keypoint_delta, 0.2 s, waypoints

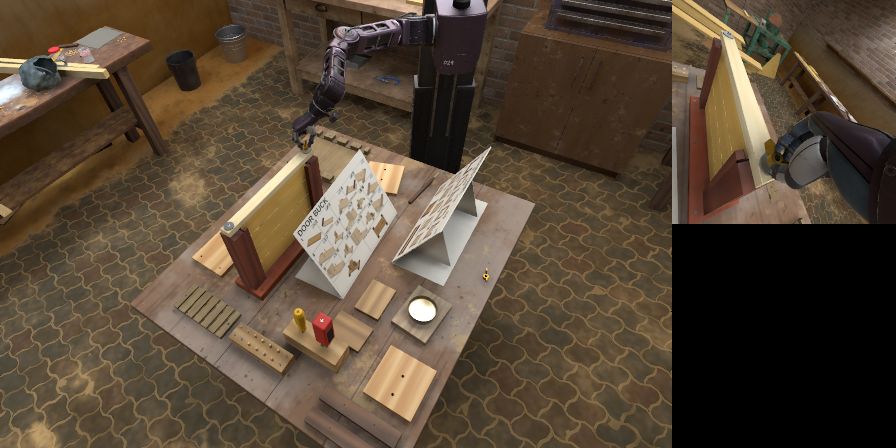R -173 886 1078, -7 99 -9, -99 -8 -14, 9, tips 12 25 104, 20 49 105, 5 44 104, -8 35 48, -17 29 50. Base. Camera 1232, -6 77 64, 100 8 0

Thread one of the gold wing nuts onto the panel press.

R499497500491499499509500502t501506499i499495498m500498499r500500500l500500500 B500500500
